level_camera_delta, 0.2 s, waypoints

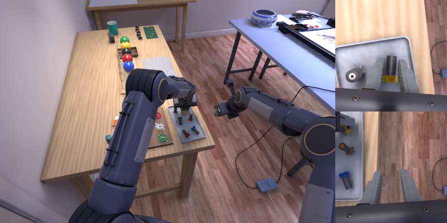R 239 618 573, -16 87 47, 95 0 32, 29. L 91 696 681, 8 91 40, 99 -10 2, 23. Camera 723, 0 73 69, 100 0 0

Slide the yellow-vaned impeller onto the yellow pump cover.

R500500500 L501503501500500500500
